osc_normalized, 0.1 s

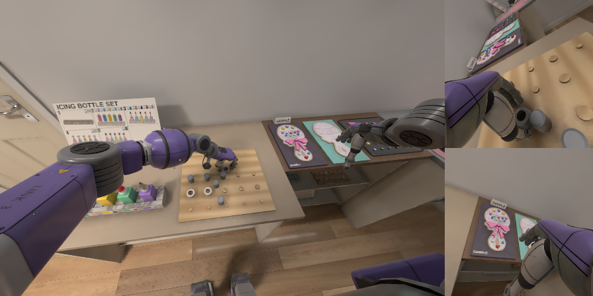R 332 -450 1062, 0 0 -100, 88 -48 0, 96, tips 15 -12 123, 21 106 124, 4 106 125, -13 107 122. L 464 -89 853, 0 0 -100, -23 97 0, 42, tips 15 -18 124, 24 -75 125, 6 -76 125, -10 -40 66. Base. Camera 85 -12 1429, 65 -10 -75, -15 -99 0

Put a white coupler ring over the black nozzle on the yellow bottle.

[0.000, 0.000, 0.000, 0.000, 0.000, 0.000, -1.00, 0.000, 0.000, 0.000, 0.000, 0.000, 0.000, 0.000, 0.000, 0.000, 0.000, 0.000, 0.000, -0.001, -0.001, -0.016, 0.000, 0.000, 0.000, 0.12, 0.000, 0.000, 0.000, 0.000, 0.000, 0.000, 0.000, 0.000, 0.000, 0.000, 0.000, 0.000, 0.000, 0.000, 0.000]
